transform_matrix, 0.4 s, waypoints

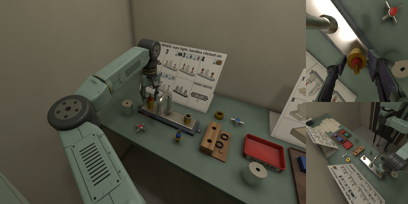R 699 345 82, 0 0 -100, -79 62 0, 48. Base. Head 31 40. Camera 229 44 524, 66 40 -64, 52 -86 0
matrix: -0.615 -0.788 0.001 0.699 -0.788 0.615 -0.002 0.345 0.001 -0.002 -1.000 0.082; gripper: 0.048
base: 0.000 0.000 0.000
head: 0.544 0.691

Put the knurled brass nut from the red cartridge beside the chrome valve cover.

matrix: -0.896 -0.444 0.000 0.700 -0.444 0.896 -0.003 0.345 0.001 -0.003 -1.000 0.082
